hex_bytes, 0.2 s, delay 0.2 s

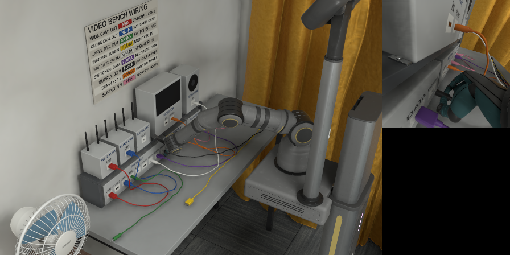R -101 1143 1663, -44 85 30, 56 0 83, 2, tips 15 28 90, 15 47 92, 6 38 52. Base. Camera 1174, 0 52 85, 100 0 0

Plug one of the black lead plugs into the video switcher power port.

8047FD807800800800FFF80380C7F68097E27EC800800800800800800
